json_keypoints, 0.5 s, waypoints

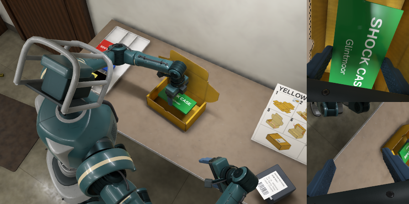R 379 -310 245, -20 56 -80, -1 82 57, 80. L 483 113 92, 0 0 -100, 92 38 0, 82. Base. Camera 62 -610 1366, 21 50 -84, 90 -44 -4
{"right": {"points": [402.6, -377.3, 340.9, 379.0, -350.9, 215.9, 378.5, -269.1, 273.1]}, "left": {"points": [483.7, 113.5, 212.3, 530.5, 132.6, 92.1, 436.5, 93.7, 92.4]}, "base": [0.0, 0.0, 0.000]}

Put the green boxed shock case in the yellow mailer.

{"right": {"points": [402.5, -377.4, 340.9, 379.0, -350.8, 215.9, 378.5, -269.1, 273.2]}, "left": {"points": [484.7, 112.0, 145.5, 527.3, 129.0, 25.5, 442.5, 93.9, 25.5]}, "base": [0.1, 0.0, 0.000]}
